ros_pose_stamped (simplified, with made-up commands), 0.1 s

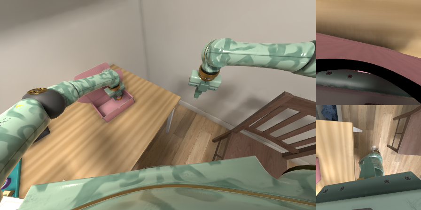R 428 -227 211, 1 0 -100, -39 -92 0, 0. L 618 216 21, 16 12 -98, 61 -79 0, 40. Base. Head -6 57. Camera 135 -8 603, 55 -6 -83, -11 -99 0
right_pose: {position: {x: 0.4282, y: -0.2274, z: 0.2108}, orientation: {x: -0.980, y: 0.198, z: -0.004, w: 0.000}}
right_gripper: {position: 0.0000}
left_pose: {position: {x: 0.6182, y: 0.2156, z: 0.0211}, orientation: {x: -0.941, y: -0.323, z: -0.097, w: 0.033}}
left_gripper: {position: 0.0402}
base: {forward: 0.0000, left: 0.0000, turn_left: 0.000}
head: {pan: -0.113, tilt: 0.987}

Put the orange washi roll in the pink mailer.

right_pose: {position: {x: 0.4286, y: -0.2274, z: 0.2106}, orientation: {x: -0.980, y: 0.198, z: -0.004, w: 0.000}}
right_gripper: {position: 0.0004}
left_pose: {position: {x: 0.6186, y: 0.2155, z: 0.0195}, orientation: {x: -0.941, y: -0.324, z: -0.097, w: 0.033}}
left_gripper: {position: 0.0542}
base: {forward: 0.0000, left: 0.0001, turn_left: 0.000}
